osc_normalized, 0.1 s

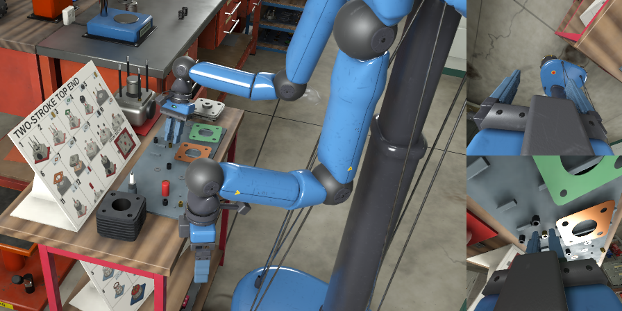R 484 -235 837, 12 27 -96, -91 41 0, 21. L 347 347 926, 0 0 -100, 17 -99 0, 94. Base. Camera 309 1145 1775, -1 -81 -58, -100 -4 8

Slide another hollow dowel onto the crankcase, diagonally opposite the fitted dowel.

[0.005, -0.003, -0.021, 0.000, 0.000, 0.000, 0.56, 0.000, 0.000, 0.000, 0.000, 0.000, 0.000, -1.00, 0.000, 0.000, 0.000]
